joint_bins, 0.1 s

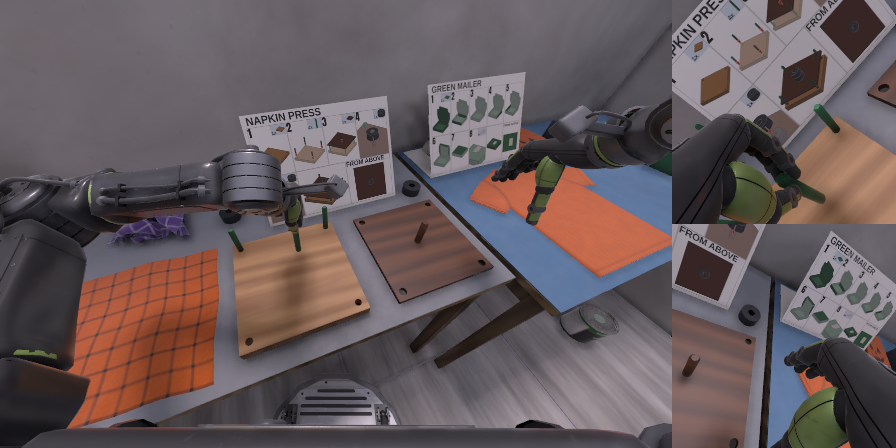R joints 62 72 -28 123 75 -97 40, 418 -334 228, 0 1 -100, 100 -1 0, 96, tips 15 -12 123, 21 106 124, 4 106 125, -13 107 122, -28 104 102. L joints 87 36 -78 128 57 -101 89, 422 87 142, 1 0 -100, -100 -6 -1, 4, tips 15 -35 124, 24 -53 125, 6 -57 125, -10 -42 56, -22 -41 51. Torso joints 330. Base. Head 0 48. Camera 99 -3 502, 67 0 -74, 0 -100 0

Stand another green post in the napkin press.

135 125 128 125 130 122 127 255 128 128 128 128 128 128 128 128 128 128 128 128 128 128 128 149 112 116 130 144 129 151 0 128 128 128 128 128 128 128 128 128 128 128 128 128 128 128 121 128 128 128 128 128
